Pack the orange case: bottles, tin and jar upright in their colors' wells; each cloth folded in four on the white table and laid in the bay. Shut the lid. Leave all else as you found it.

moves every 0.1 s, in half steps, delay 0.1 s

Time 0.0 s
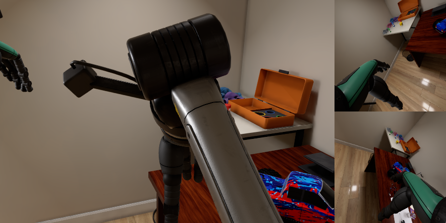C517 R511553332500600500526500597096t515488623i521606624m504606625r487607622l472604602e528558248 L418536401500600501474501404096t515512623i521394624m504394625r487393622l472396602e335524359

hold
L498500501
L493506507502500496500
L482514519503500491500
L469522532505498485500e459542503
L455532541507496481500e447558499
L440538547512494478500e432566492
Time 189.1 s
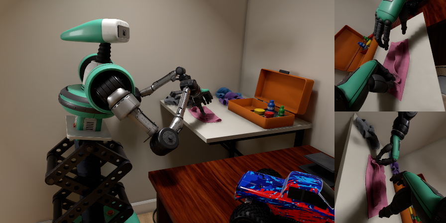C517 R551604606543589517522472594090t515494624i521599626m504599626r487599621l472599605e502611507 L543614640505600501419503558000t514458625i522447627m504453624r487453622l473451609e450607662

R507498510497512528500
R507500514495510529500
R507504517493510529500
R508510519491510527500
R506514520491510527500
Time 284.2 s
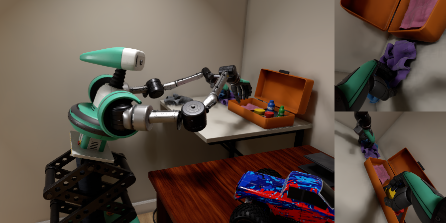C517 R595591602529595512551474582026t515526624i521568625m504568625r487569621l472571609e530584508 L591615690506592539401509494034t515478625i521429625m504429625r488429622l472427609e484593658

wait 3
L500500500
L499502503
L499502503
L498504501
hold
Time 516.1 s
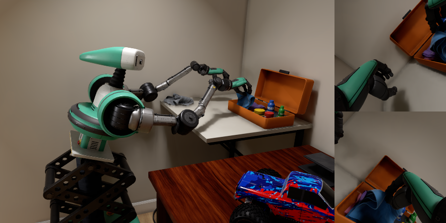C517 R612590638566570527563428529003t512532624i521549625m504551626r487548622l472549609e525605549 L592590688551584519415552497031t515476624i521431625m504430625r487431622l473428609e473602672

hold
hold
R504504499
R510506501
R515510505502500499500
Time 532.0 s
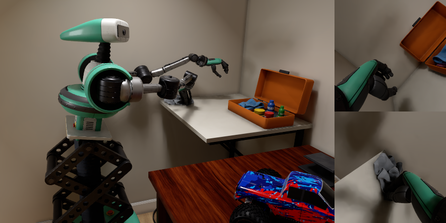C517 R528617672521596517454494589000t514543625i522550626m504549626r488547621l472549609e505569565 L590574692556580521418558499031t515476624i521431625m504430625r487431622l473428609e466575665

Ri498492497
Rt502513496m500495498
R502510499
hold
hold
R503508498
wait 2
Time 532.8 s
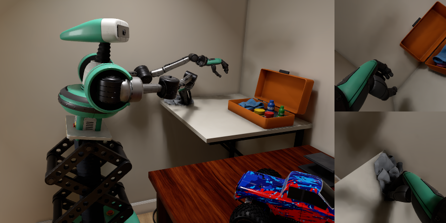C517 R528618672521596517454495589000t513544625i521548625m504549626r488547621l472549609e505569565 L590574692556580521418558499031t515476624i521431625m504430625r487431622l473428609e466575665

R503510498
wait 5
R502508499
hold
hold
R504502495
R506494491
R509484485
R509474477498502501500t503511497i499494498
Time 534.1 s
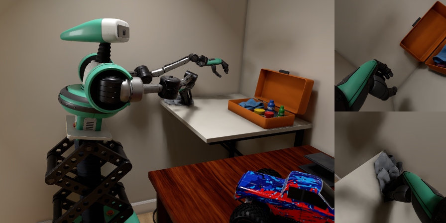C517 R529617671521596516454495589000t513543625i521549625m504549626r488547621l472549609e505569564 L591575693556580521418558499031t515476624i521431625m504430625r487431622l473428609e466575665

R514476467498506501500t503513496i499493497
R519482459498508501500
R520490458498510501500
R519494464498508501500t503500499i500502501m500501499r500504500l500504500
R516496473499506503500
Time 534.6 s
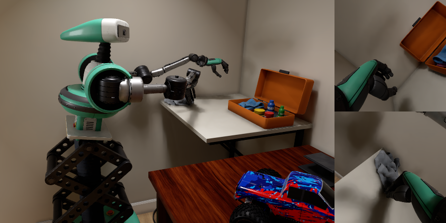C517 R534612660521597513461496592000t512542625i521548625m504549626r488548621l472550609e513567552 L591575692556580521418558499031t515476624i521431625m504430625r487431622l473428609e466575665

R510498482l500503500
Rt502502499
R501500497t502503499i500499499
hold
hold
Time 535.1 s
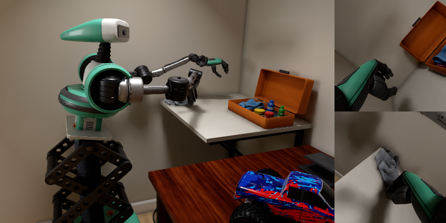C517 R535612658521597513462496592000t513541625i521549625m503550626r488551621l472553609e515567550 L591575693556580521418558499031t515476624i521431625m504430625r487431622l473428609e466575665

Rt502503499i501501500
Rt502503499i501502500
Rt502502499i501503501
R499498503t502500500i501505501m500502500r500502501l500502500
R499498506t501492500i501507500m500509500r499509501l499508500
R497496509500498500500t501485500i501517502m500515500r500510500l500514500
R494496513499496498500t501484500i500515500r500514500l500515500
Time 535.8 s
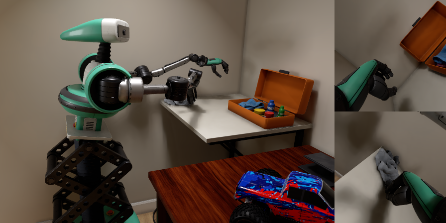C517 R535612659521597513461496592007t514534625i522555626m503558625r487558622l472560609e514567551 L591575692556580521418558499031t515476624i521431625m504430625r487431622l473428609e466575665

R490496518499494498500i499515500m501511500r500511500l501511500
R491496523500494500500t501495500
R490496525500494500500
R490498525499494498500t501501500i499500500m500501500
R489500527499494498500
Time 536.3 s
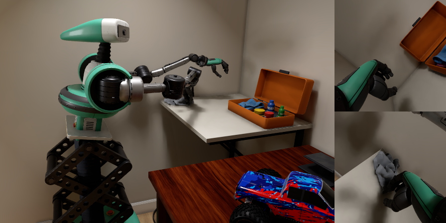C517 R533611665521597513456497590030t515524625i521569626m504569625r487569622l473571609e509567559 L591575693556580521418558499031t515476624i521431625m504430625r487431622l473428609e466575665

R489506527t500501500
R489512524
R492516517
R496516512
R497516507
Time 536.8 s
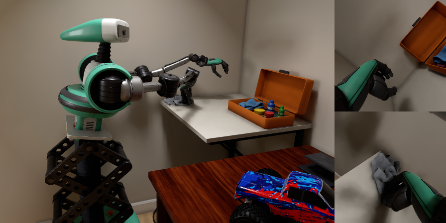C517 R531614671521597513455497589029t515525625i521568626m504569625r487569622l473571609e503567567 L591575693556580521418558499031t515476624i521431625m504430625r487431622l473428609e466575665

R498514504
R499510503
R500504500
R500502500
hold
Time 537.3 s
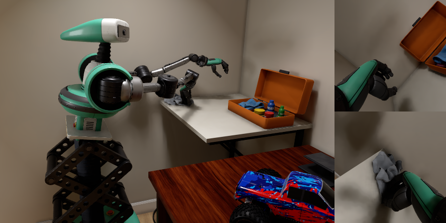C517 R530617671521597514455497589029t515525625i521568626m504569625r487569622l473571609e502568567 L591575693556580521418558499031t515476624i521431625m504430625r487431622l473428609e466575665

hold
Rm500499500
R500500500
R500504500
R500506500
R500508500
R500508500
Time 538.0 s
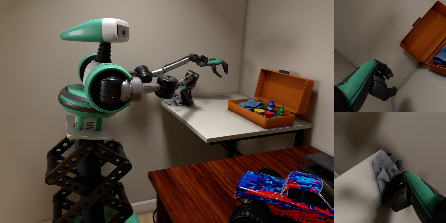C517 R530617672521597514455497589028t515525625i521568626m504568625r487569622l473571609e502569568 L591574692556580521418558499031t515476624i521431625m504430625r487431622l473428609e466575665

R502508499i501500500
Rt500501500
Ri501501500
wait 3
Rt501500500
hold
R500510500501500502500
hold
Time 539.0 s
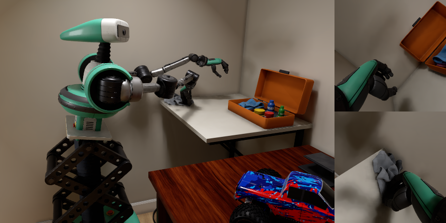C517 R531617672521597514455496589028t515525624i521568625m504568625r487569622l473571609e502569568 L590574692556580521418558499031t515476624i521431625m504430625r487431622l473428609e466575665

R502508499
hold
R500508500
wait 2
Rt501504500i500497500m500497500r500496500l500497500
Rt500505500i500495500m500495500r500494500l500495500
